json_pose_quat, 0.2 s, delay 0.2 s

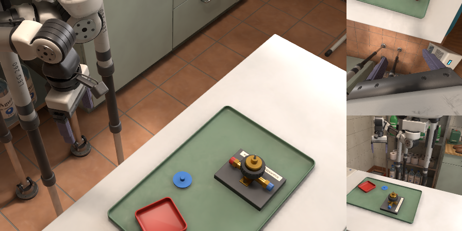R 468 -202 201, 6 3 -100, 45 -89 0, 93. Camera 1067 -566 1010, -43 48 -76, 74 67 1
{"arm": {"position": [0.468, -0.202, 0.201], "rotation": [0.008, -0.973, -0.229, -0.032], "gripper": 0.093}}

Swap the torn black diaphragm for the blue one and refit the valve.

{"arm": {"position": [0.538, -0.146, 0.190], "rotation": [0.012, -0.999, -0.021, -0.026], "gripper": 0.080}}
